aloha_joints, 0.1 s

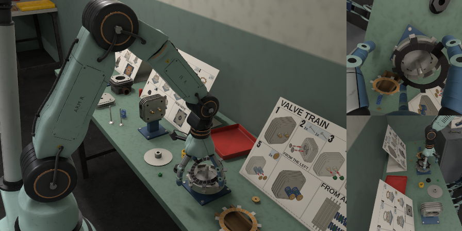R joints 5 15 118 1 38 -6, 394 -38 81, 0 0 -100, 100 0 0, 139, tips 0 -69 149, 74 39 145, -70 37 147. Torso joints 251. Base. Camera -111 -691 769, 46 73 -50, 85 -53 1
[0.090, 0.256, 2.065, 0.016, 0.667, -0.100, 0.98, 0.000, -0.069, 0.149, 0.074, 0.039, 0.145, -0.070, 0.037, 0.147, 0.251, 0.000, 0.000, 0.000]

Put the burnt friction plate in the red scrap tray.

[0.082, 0.192, 2.040, 0.018, 0.745, -0.102, 0.87, 0.000, -0.070, 0.149, 0.065, 0.038, 0.148, -0.059, 0.034, 0.150, 0.251, 0.000, 0.000, 0.000]
